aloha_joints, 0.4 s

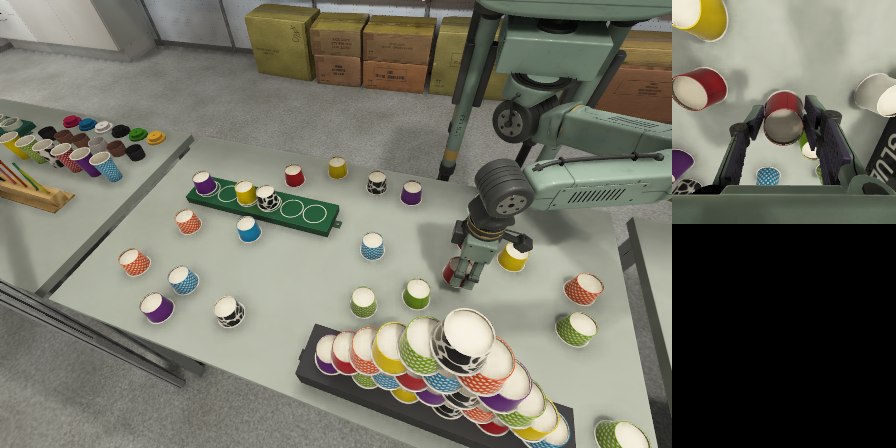R joints -51 106 80 119 -109 -91 22, 630 -76 900, 0 0 -100, 100 -1 0, 51. Torso joints 608. Base. Camera 1037 -183 1517, -57 -25 -78, -33 94 -7
[-0.893, 1.850, 1.404, 2.068, -1.895, -1.584, 0.379, 0.42, 0.608, 0.000, 0.000, 0.000]

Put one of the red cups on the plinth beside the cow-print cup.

[-0.627, 1.907, 1.410, 2.017, -1.945, -1.566, 0.163, 0.42, 0.608, 0.000, 0.000, 0.000]
